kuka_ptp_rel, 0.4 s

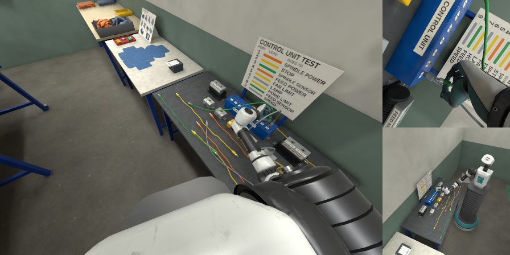R joints 4 29 79 -43 -77 4, 351 -610 157, -51 -81 -28, 86 -48 -17, 2, tips 18 34 106, 19 58 109, 7 45 63, -10 42 56, -22 42 51. Torso joints 438. Base. Head -18 55. Camera 60 -28 730, 54 -18 -82, -32 -95 0

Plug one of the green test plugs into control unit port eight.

PTP_REL {A1 3.10, A2 -1.19, A3 -11.69, A4 -12.32, A5 7.61, A6 15.04}
GRIP(0.0)
